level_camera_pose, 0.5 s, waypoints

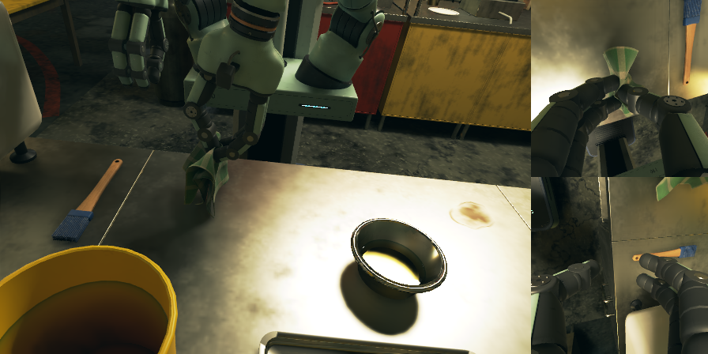R -203 257 634, -4 97 -24, -15 -25 -96, 51, tips 0 -38 177, 15 36 178, -15 36 178. L -48 290 467, -22 97 4, -96 -23 16, 0, tips 0 9 177, 15 -8 178, -15 -8 178. Camera 1210, 5 60 80, 100 -9 0
R449564409496597476485475404051t500500500i500500500m500500500 L488573367478597504404477516000t500500500i500500500m500500500

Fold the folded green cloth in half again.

R449564408496597476485475404051t500499500 L502582364461592507409461515000t500487494i500510495m500510495
